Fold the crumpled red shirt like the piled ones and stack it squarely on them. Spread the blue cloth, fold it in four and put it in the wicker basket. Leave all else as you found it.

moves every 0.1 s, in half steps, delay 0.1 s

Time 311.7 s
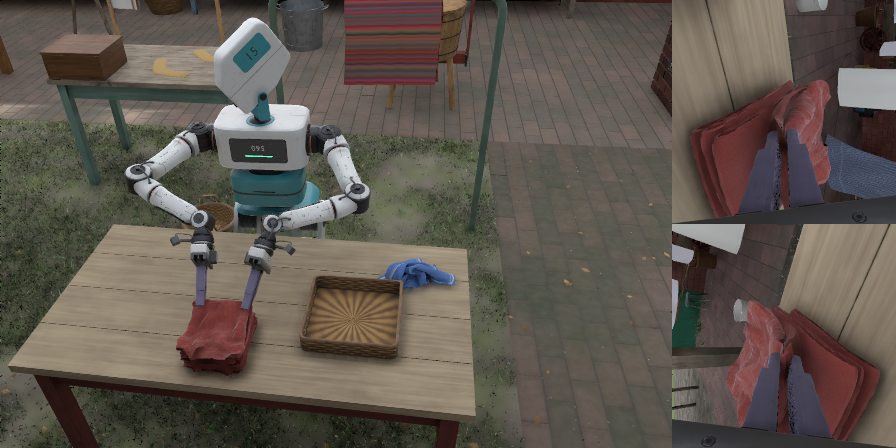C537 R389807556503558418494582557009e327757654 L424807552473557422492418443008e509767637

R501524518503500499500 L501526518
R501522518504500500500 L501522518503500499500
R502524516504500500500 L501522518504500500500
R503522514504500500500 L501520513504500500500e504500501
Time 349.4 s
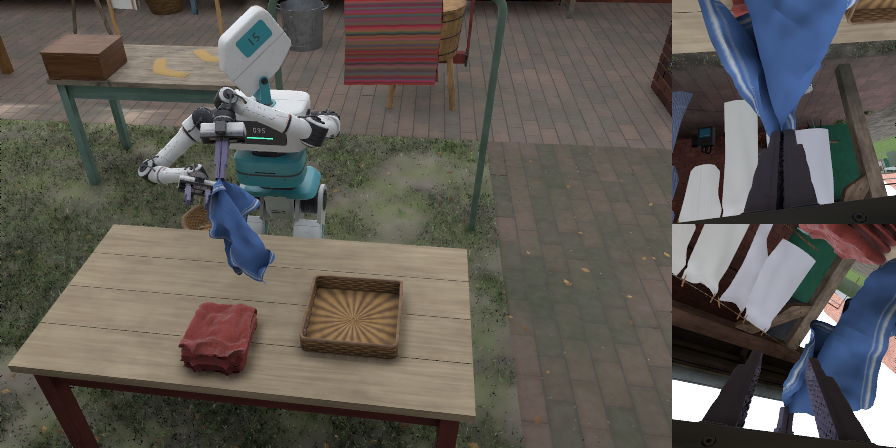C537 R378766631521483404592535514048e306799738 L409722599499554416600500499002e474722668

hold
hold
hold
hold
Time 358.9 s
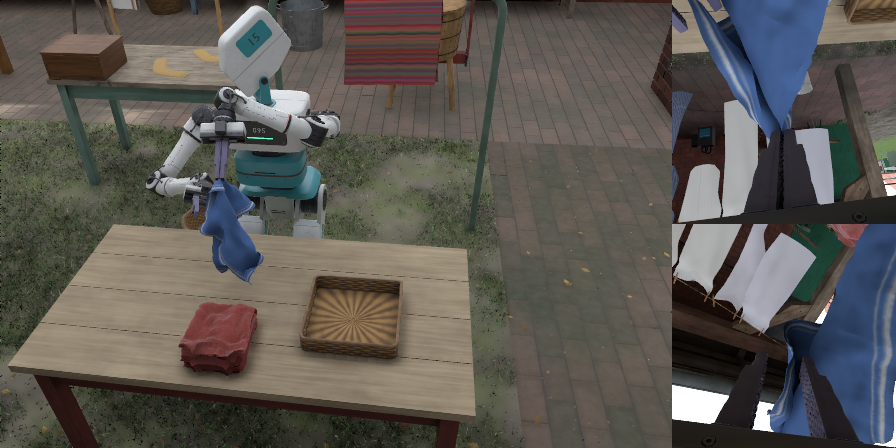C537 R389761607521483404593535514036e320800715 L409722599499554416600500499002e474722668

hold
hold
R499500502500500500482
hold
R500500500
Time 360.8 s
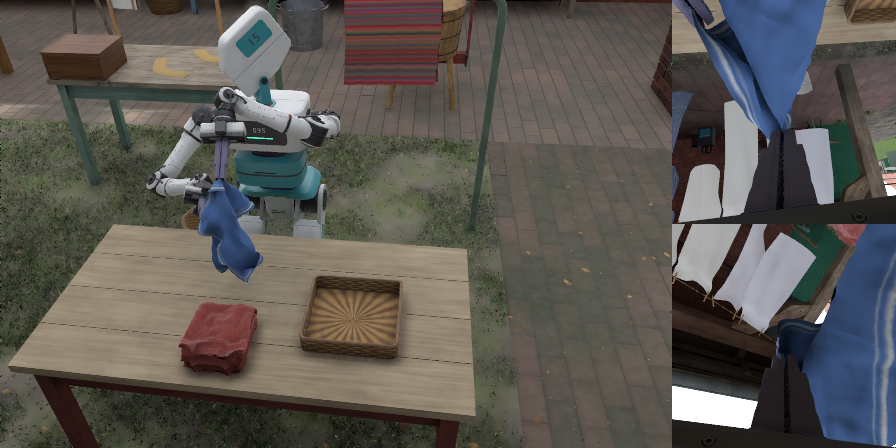C537 R389760607521484404592537514002e319798715 L409722599498554416600500498002e475723668

R491476507509496516500 L525508502497508501500
R491474507510496519500 L527510502497510501500
R491472507509496521500 L529512503497512501500
R492468510510494523500 L531516504498514499500
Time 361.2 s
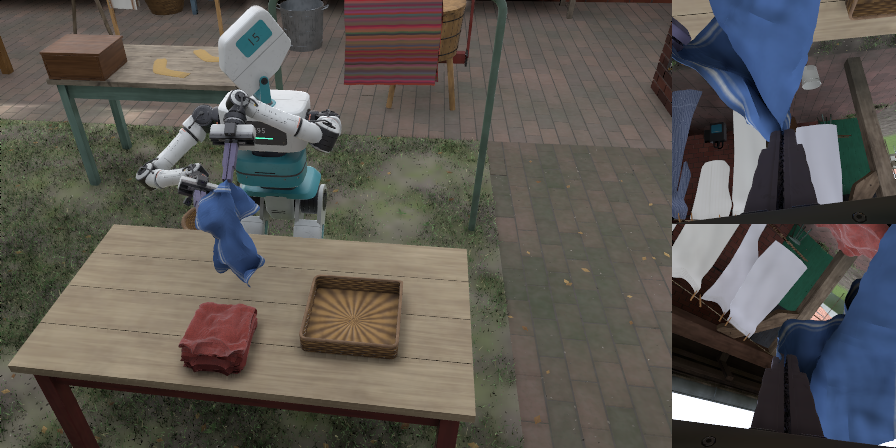C537 R387754608526495404585549520002e311786712 L416725600490552415599501489002e486727666

R494466510511494526500 L530518506497514501500
R494462510513494527500 L527520507497516501500
R496462511514494529500 L527522507497516501500
R497464512514494529500 L523522507497516501500
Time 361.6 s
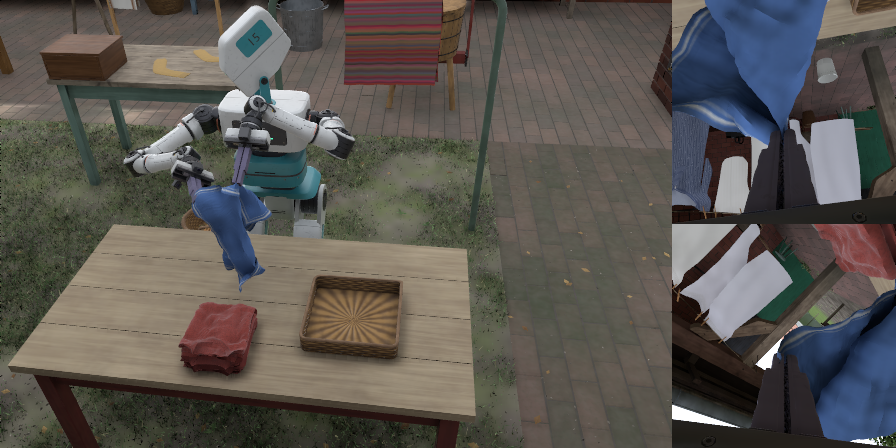C537 R385745611530510405571564529002e305768710 L422729601480549415597501477002e499734665

R497464512514492529500 L517524507497518501500
R499462513515492532500 L510526506497518501500
R501462513515494532500 L505528509496518500500
R506464513516494530500e512430486 L502530512496518500500
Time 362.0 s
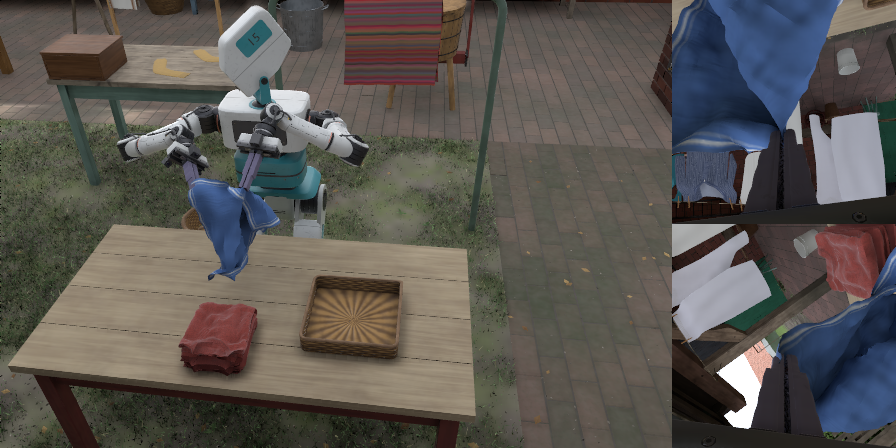C537 R385738613530526408555574539002e305752708 L424734603469547417594501465002e509741666

R511466511514492529500e520432482 L500530511497516503500e540526514
R514466512514492529500 L497532512497516503495
R518468514514494529500 L499532513497518501500
R522470511512494529500 L499534513497516501500
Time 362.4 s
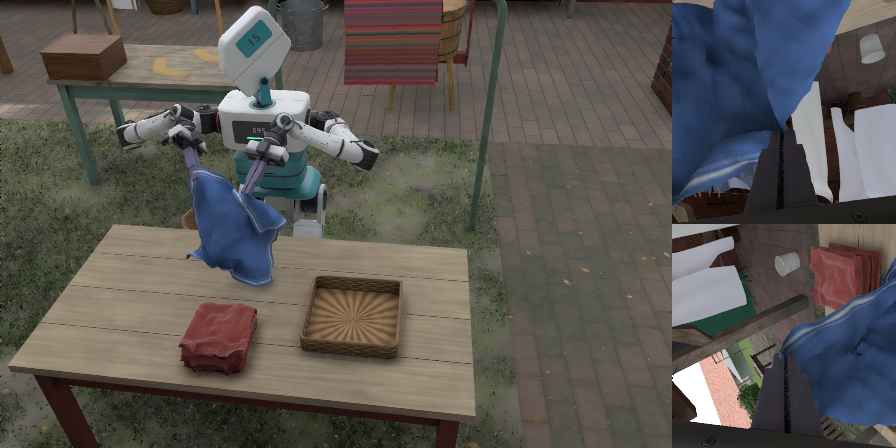C537 R388731616528542414535579550002e310738704 L424741606458544421589501453002e518748669

R524472510511494526500 L499532514497514501500
R522476511510496523500 L497530514497514501500
R522478511509496521500 L495528513497514501500
R520478508507496520500 L496526511497512501500
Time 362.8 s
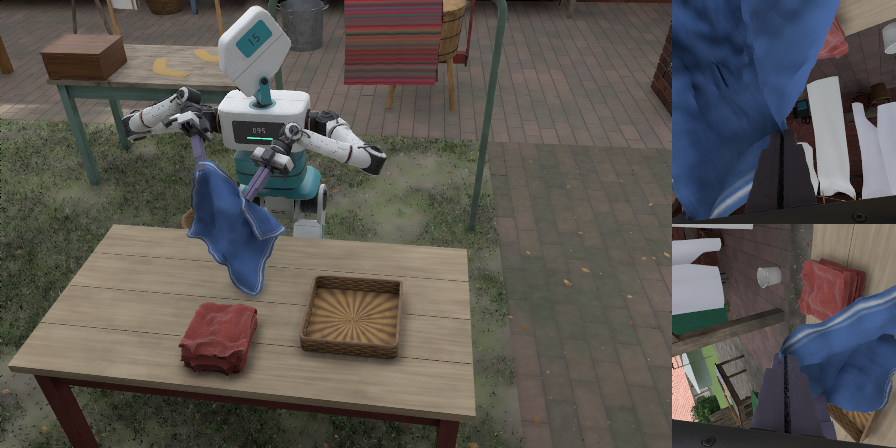C537 R393725618522554419518580558002e319727700 L423748609449542425583501444002e523754672

R517482505507496516500 L498524510498510499500
R513486505506498513500 L499520508498508499528
R507492503 L500510506
L504502506500500500534
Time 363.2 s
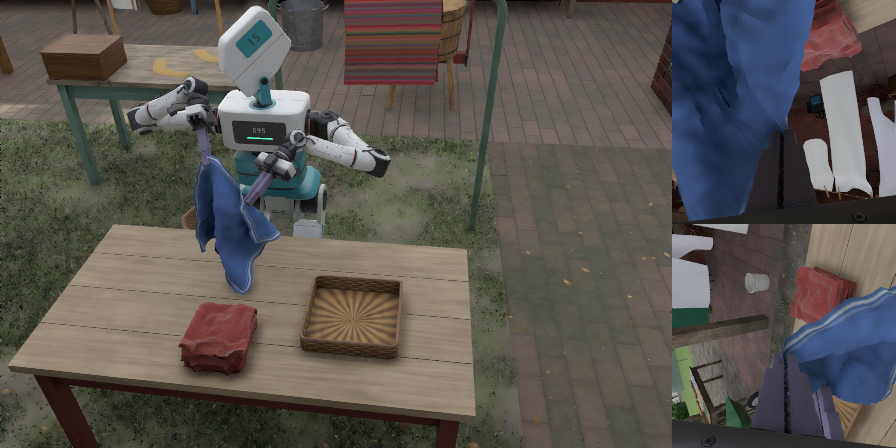C537 R397722619518559421509578561002e326722698 L423752611445540427580500440005e526757674

R498498499500500500500 L507498509
L510492513500500500521
L517484517
L523480522
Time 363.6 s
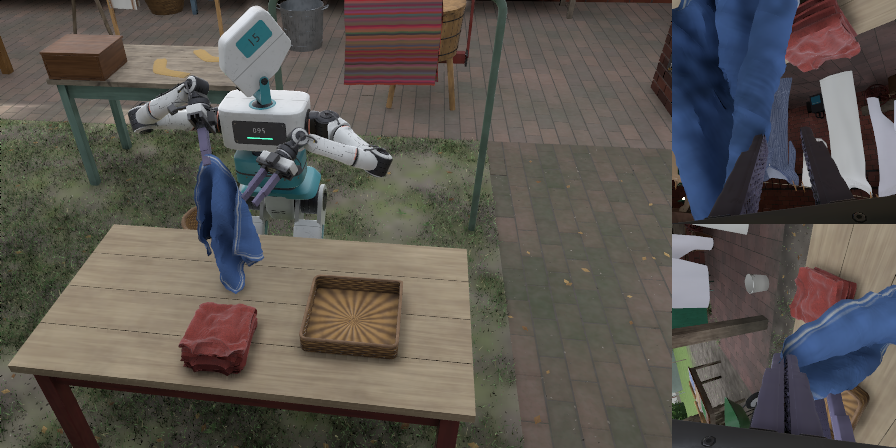C537 R396722619518559422509578561002e326721698 L426750613445540427580500440037e529756676

L529484529
L534488533500500500504
L537494532500504500500
L539506533499510502500
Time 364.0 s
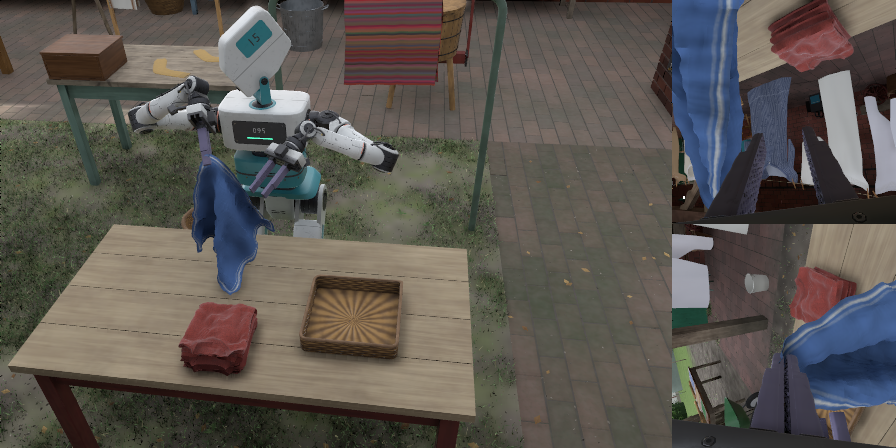C537 R396722619518559422509578561002e326721698 L434748621443540428579500438041e536755682

L541524532497514503500
L539542531496518505500
L537562530496520505500
L538578528496520505503
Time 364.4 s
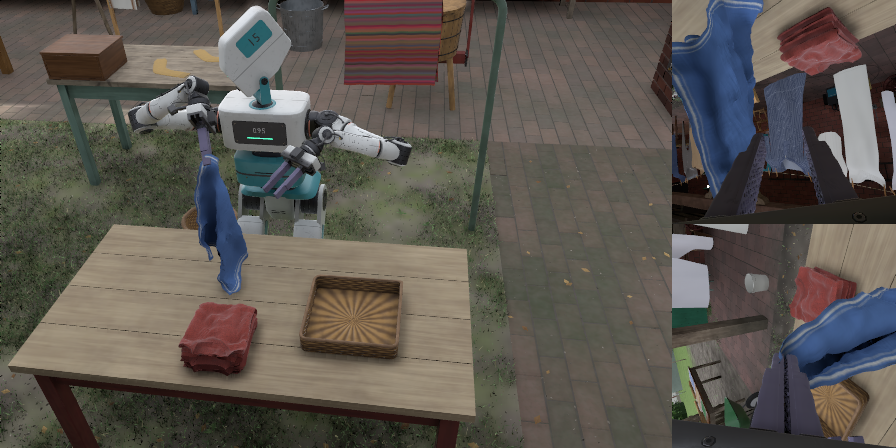C537 R396722619518559422509578561002e326721698 L442756627434536434571500429041e551758700

L535590527496520505500
L530594523496518505504
L524588516497514503500
L522576511497512503500
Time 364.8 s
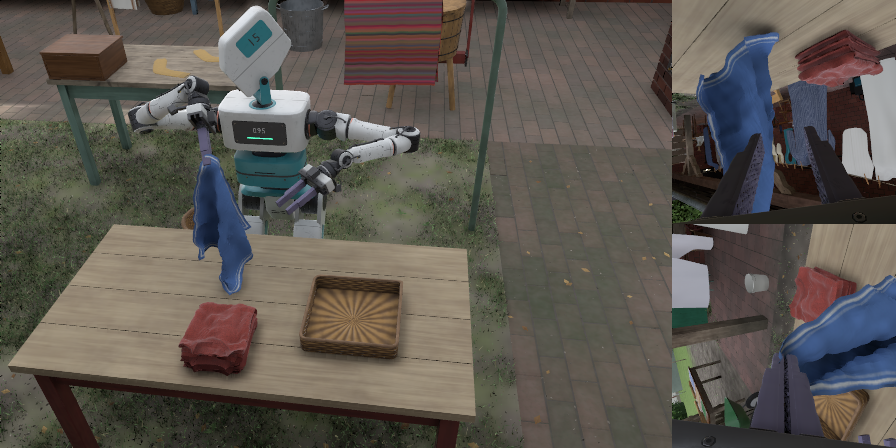C537 R396722619518559422509578561002e326721698 L449776632425532442561500421045e558756717

L512546507
hold
hold
hold
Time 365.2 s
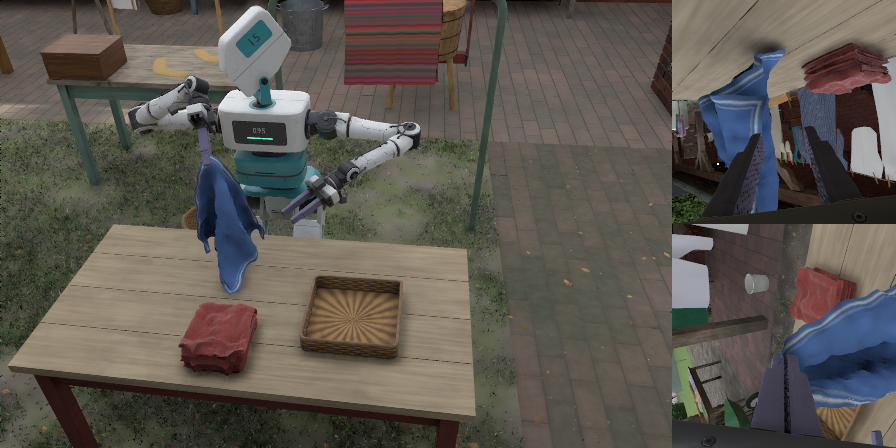C537 R396722619518559422509578561002e326721698 L450782633423531444559500419045e559755719

hold
hold
hold
hold
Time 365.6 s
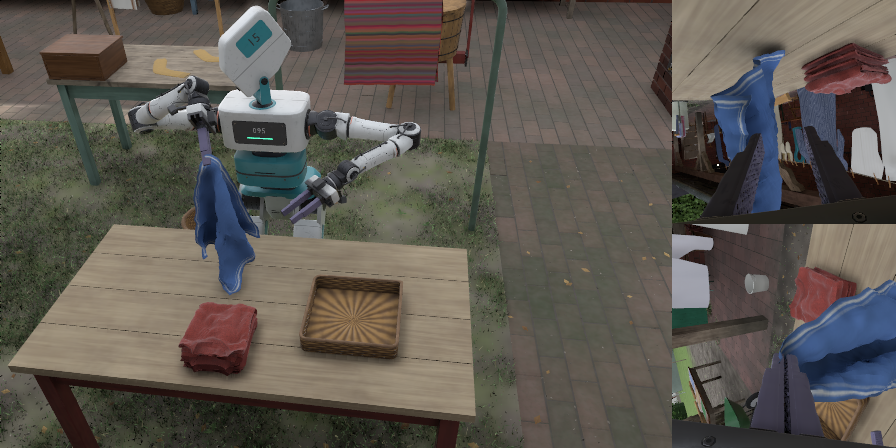C537 R396722619518559422509578561002e326721698 L450782633423531444559500419045e559755719

hold
hold
hold
hold
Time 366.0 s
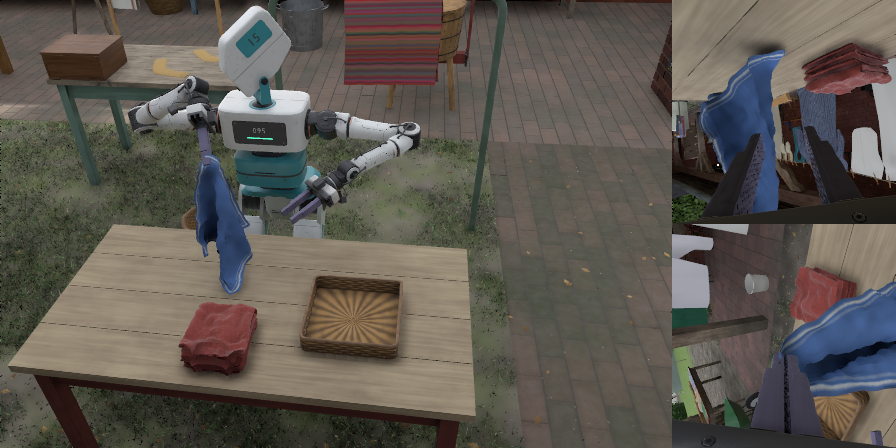C537 R396722619518559422509578561002e326721698 L450782633423531444559500419045e559755719

hold
hold
hold
hold
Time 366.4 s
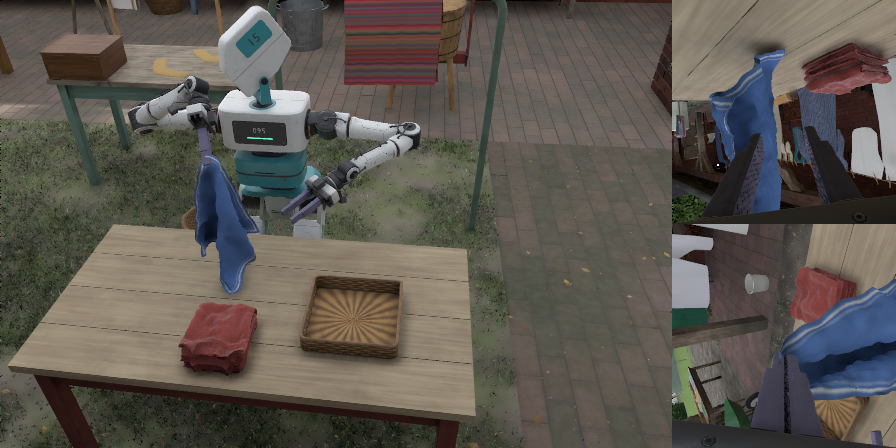C537 R396722619518559422509578561002e326721698 L450782633423531444559500419045e559755719

hold
hold
hold
hold
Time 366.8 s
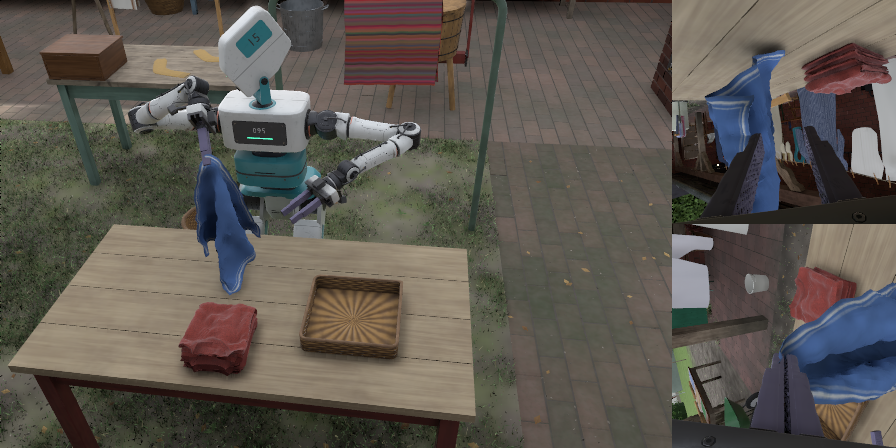C537 R396722619518559422509578561002e326721698 L450782633423531444559500419045e559755719

hold
hold
hold
hold
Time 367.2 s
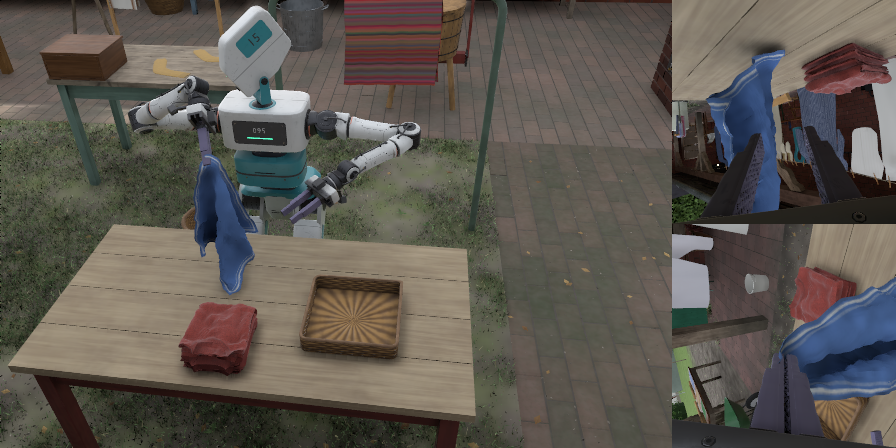C537 R396722619518559422509578561002e326721698 L450782633423531444559500419045e559755719

hold
hold
hold
hold
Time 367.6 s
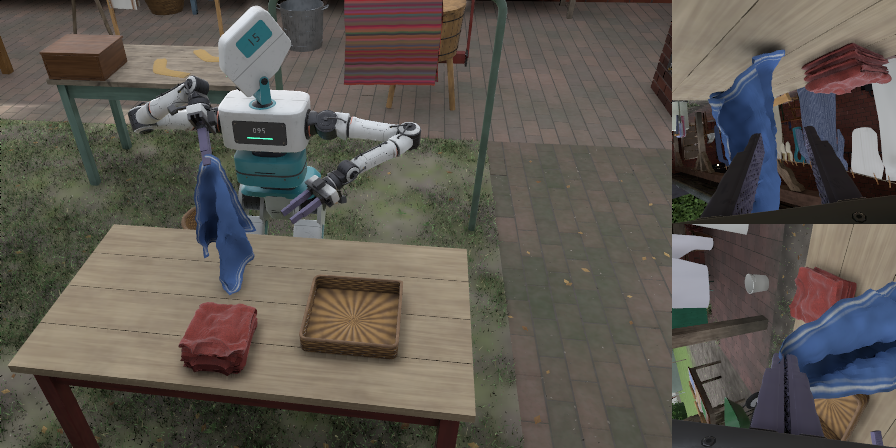C537 R396722619518559422509578561002e326721698 L450782633423531444559500419045e559755719

hold
hold
hold
hold
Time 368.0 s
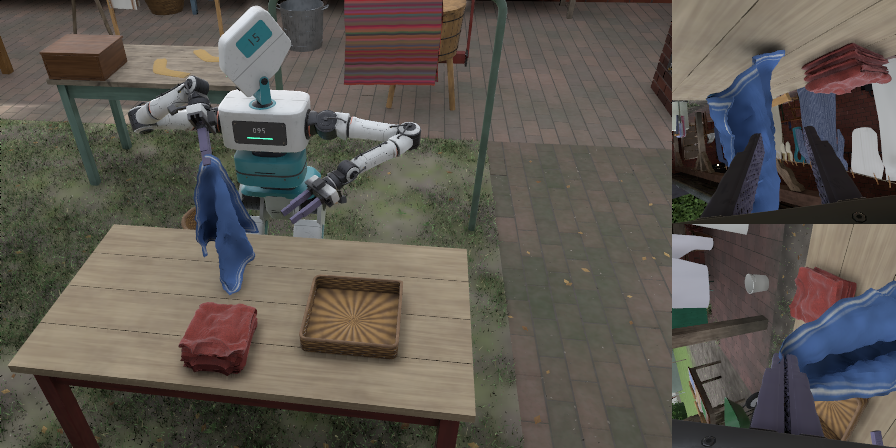C537 R396722619518559422509578561002e326721698 L450782633423531444559500419045e559755719

hold
hold
hold
hold
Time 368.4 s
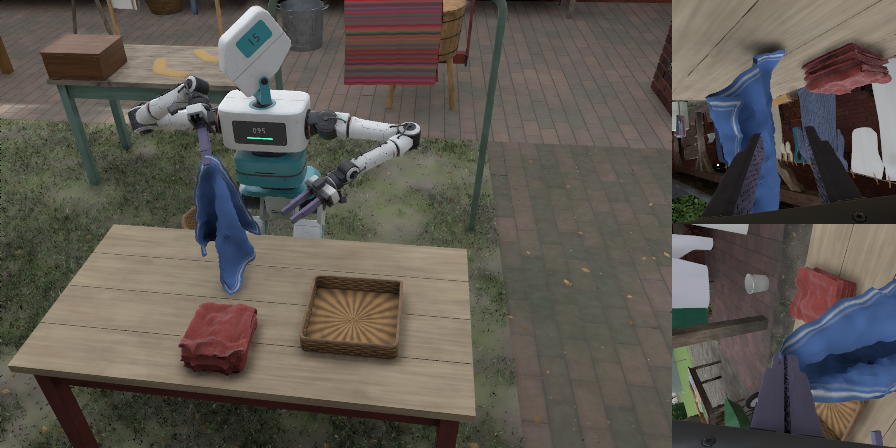C537 R396722619518559422509578561002e326721698 L450782633423531444559500419045e559755719

hold
hold
hold
hold
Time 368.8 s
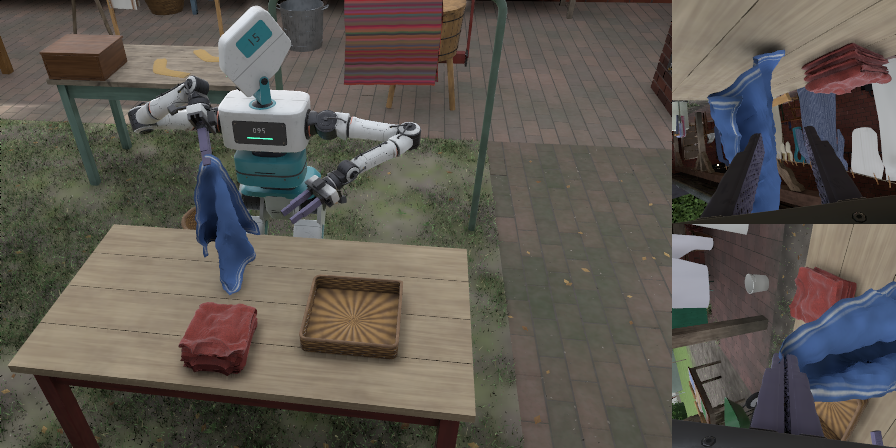C537 R396722619518559422509578561002e326721698 L450782633423531444559500419045e559755719

hold
hold
hold
hold
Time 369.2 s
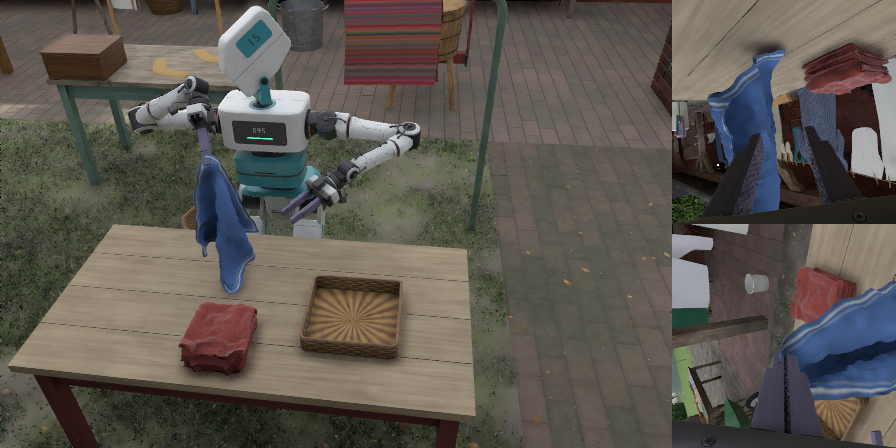C537 R396722619518559422509578561002e326721698 L450782633423531444559500419045e559755719

hold
hold
hold
L494510504499508502500
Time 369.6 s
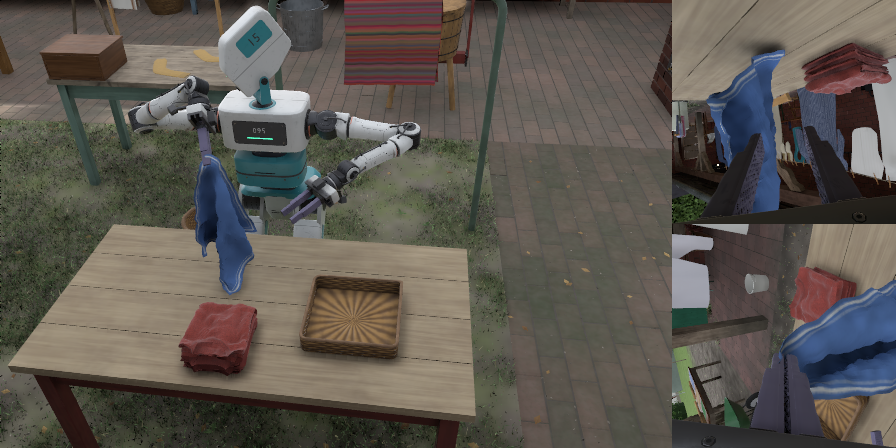C537 R396722619518559422509578561002e326721698 L450782633422531445558500418045e559755719

L489518506500516504500
R500500500 L485522505500518506500
L482522508499520508497
L477522510498524510497
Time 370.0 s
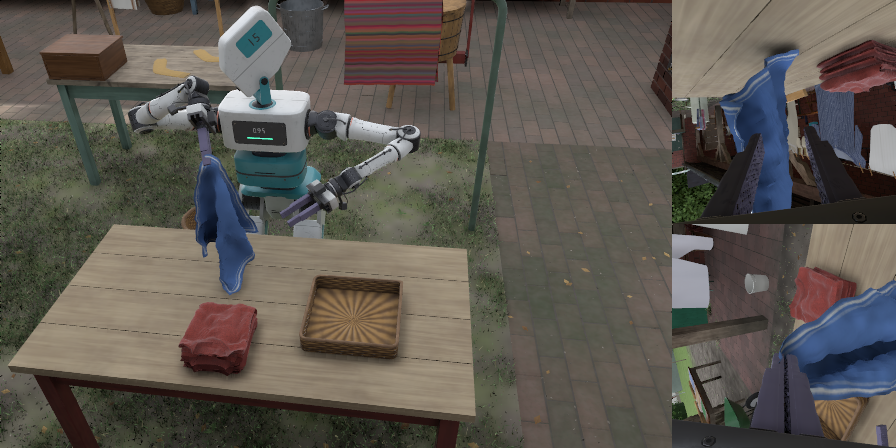C537 R396722619518559422509578561002e326721698 L447787634415528455547503412045e558759717

L474524511498528510500
L470524510497530512500
L468522509497530512500
L466522510499532513500e462576465
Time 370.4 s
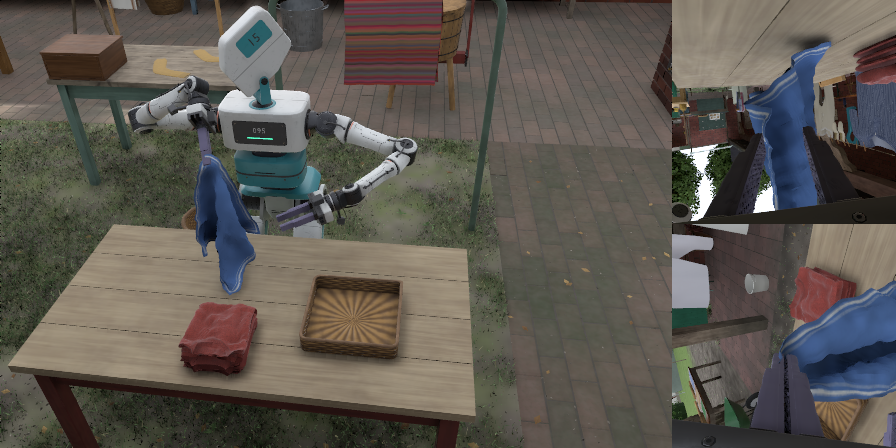C537 R396722619518559422509578561002e326721698 L440792637404518478523505403042e553771710

L464520509499532513500e452582464
L463518507499532513500e446572457
L461514506498532510497
L459510505500522506500
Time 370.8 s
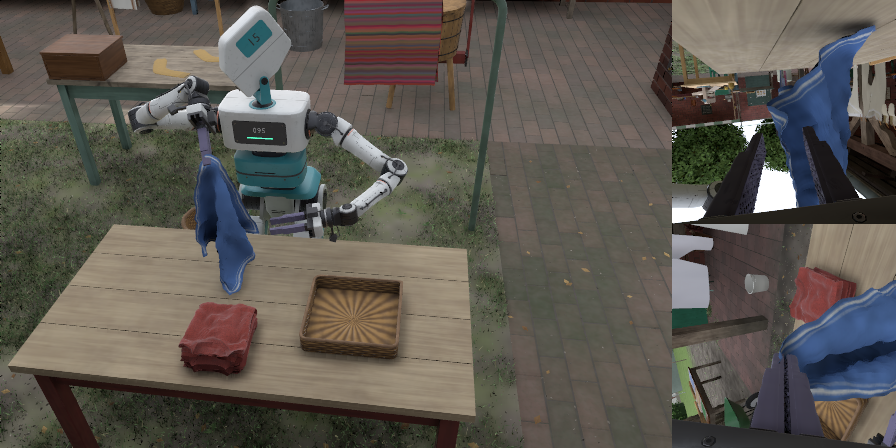C537 R396722619518559422509578561002e326721698 L432796638400509500501505400042e542787701

L459506505499510504500
L460504503499504502496
L461506501
L461504501
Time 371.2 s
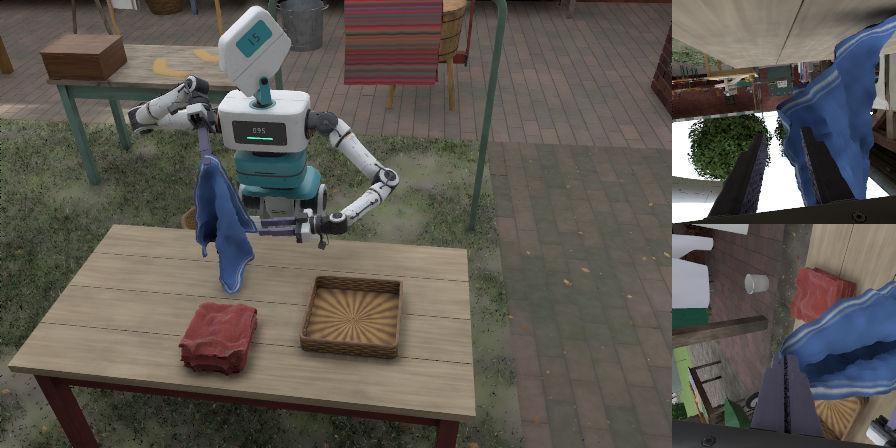C537 R396722619518559422509578561002e326721698 L423797639400507505495505400038e535791696

L462502502
L468500500
L472500500500500500497
L483500500500500500497
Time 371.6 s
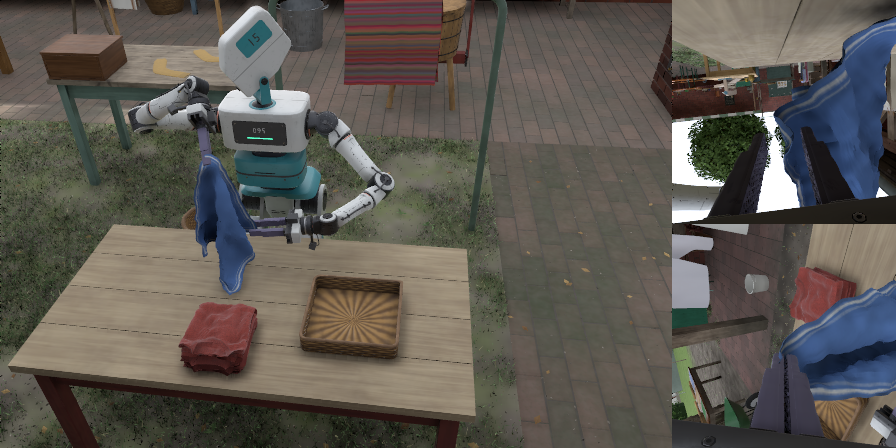C537 R396722619518559422509578561002e326721698 L416797639400507505495505400035e531793693

hold
hold
L500500500500498500483
L500500500
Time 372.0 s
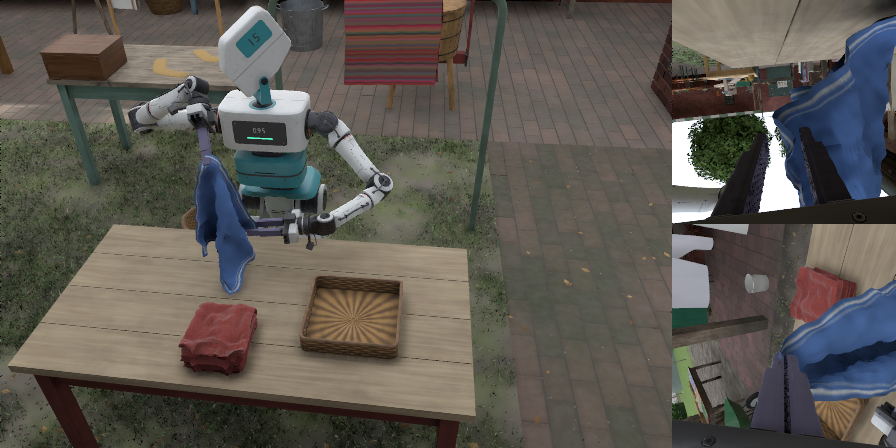C537 R396722619518559422509578561002e326721698 L415797639400507505496505400018e531794693

hold
L500500500500500500482
L500500500
hold
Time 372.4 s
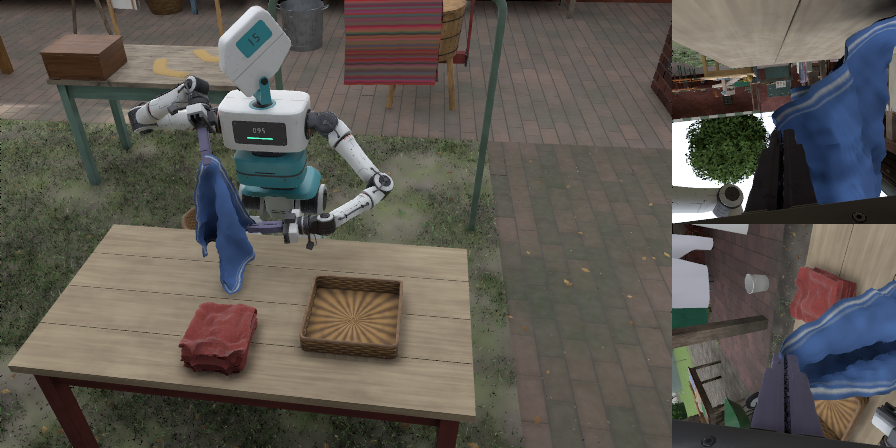C537 R396722619518559422509578561002e326721698 L415797639400507504496505400002e531794693

hold
hold
hold
hold
hold
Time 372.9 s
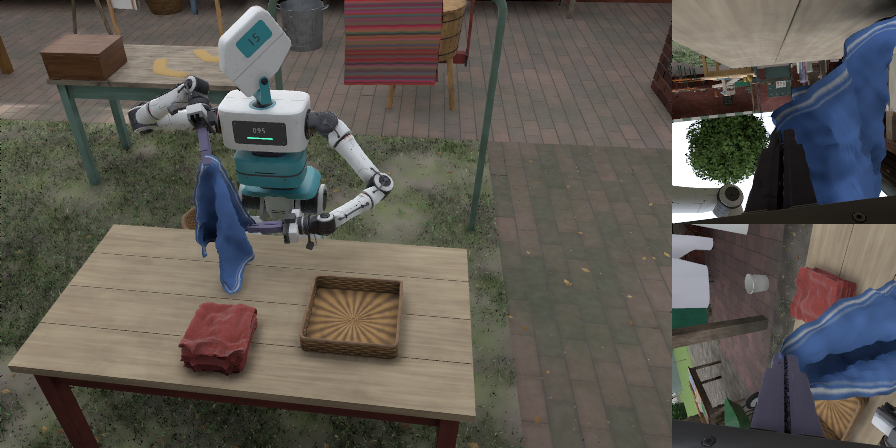C537 R396722619518559422509578561002e326721698 L415797639400507504496505400002e531794693

R494496498 L505494493497500497500
R487492495 L511486489494498493500e514474493
R481490493 L515480484491496490500
R480488490 L516476483490494487500
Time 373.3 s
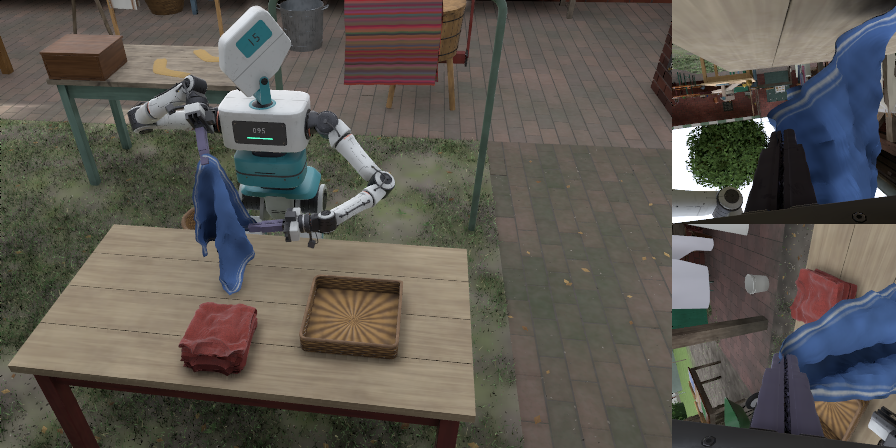C537 R394721618518559422509578562002e325721698 L417795637401512502498501400002e533789692

R479488487 L516472481490494487500
R477486488499502502500 L519470475488494487500
R477486488 L519466473487494484500
R474486485497502501500 L522462472485492483500
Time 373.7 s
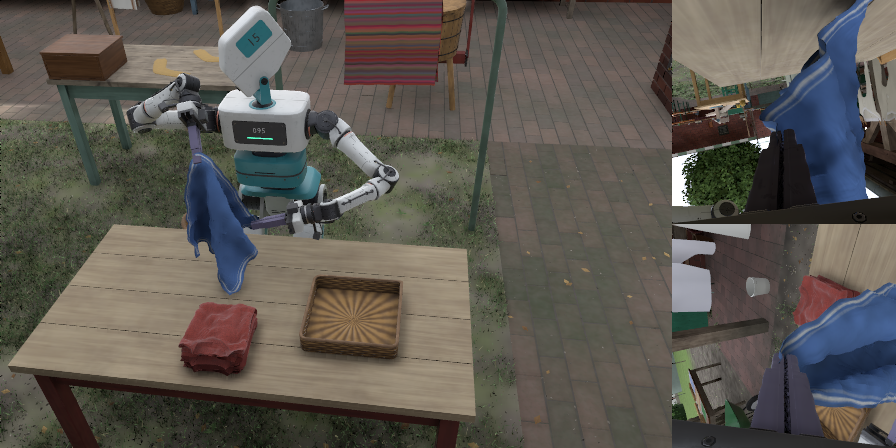C537 R389718616517560421509578561002e324721699 L421788632403523496502492400002e537781690

R472488484 L523460470485492483500
R471488486499502502500 L522458468484492481500
R472490484 L522456466484490481500
R470492484 L523454464482490480500
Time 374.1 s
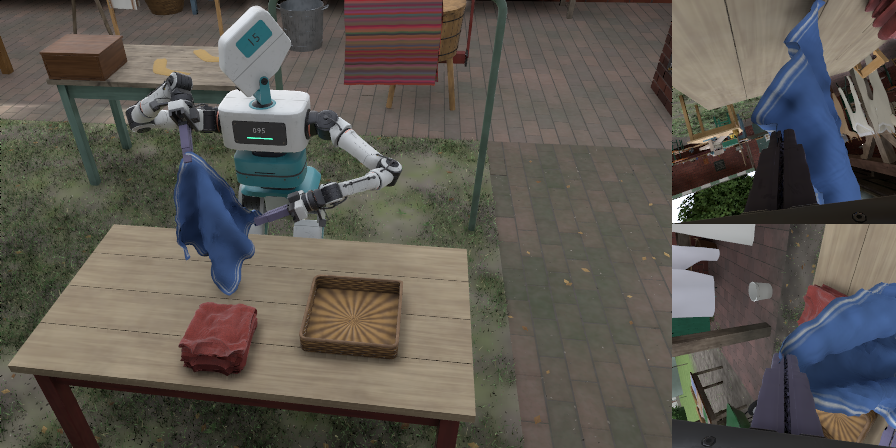C537 R382715612515559421509579561002e323721700 L427777624408537485507478403002e538772687

R470496484497502501500 L523454464482490480500
R470498484 L521454463483490478500e496452483
R473500483499502502500 L520452461481490477500e492454482
R473504483 L520454461481490477500e491456484
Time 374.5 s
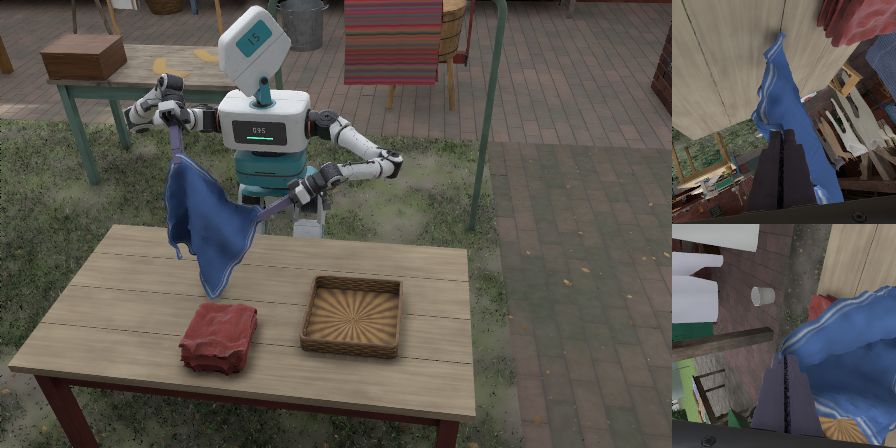C537 R375715608514559420509580560002e321722700 L431767615417548472509463408002e538762684

R473508483499502502500 L520456461481490477500
R473510483 L518456460481490477500
R476514484499502502500 L516458461479490477500
R479516483 L514458460479488477500
